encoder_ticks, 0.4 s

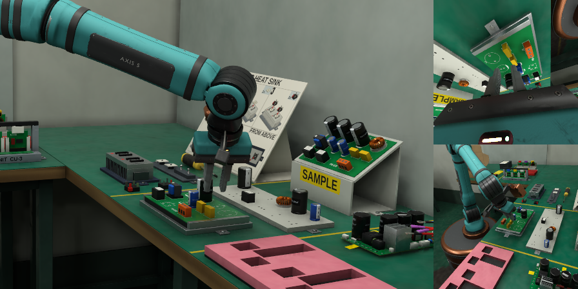R joints 56 5 103 24 82 -116, 473 -447 90, 24 35 -90, -81 58 1, 23. Camera -610 -1416 442, 73 66 -18, 67 -74 4
2682,2109,3225,2319,2976,730,23

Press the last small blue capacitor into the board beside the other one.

2651,2176,3143,2354,2815,1094,29
